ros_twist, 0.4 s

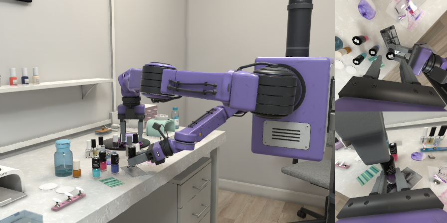R 605 -7 48, 84 39 -38, 42 -91 0, 27. L 602 -3 136, 0 0 -100, -90 -44 0, 50. Camera -66 995 423, 46 -88 -16, -89 -46 0

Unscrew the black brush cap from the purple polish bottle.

right_twist: {linear: {x: -0.002, y: 0.001, z: 0.000}, angular: {x: 0.00, y: 0.00, z: 0.00}}
right_gripper: {position: 0.021}
left_twist: {linear: {x: 0.000, y: 0.000, z: -0.015}, angular: {x: 0.00, y: 0.00, z: 0.00}}
left_gripper: {position: 0.050}
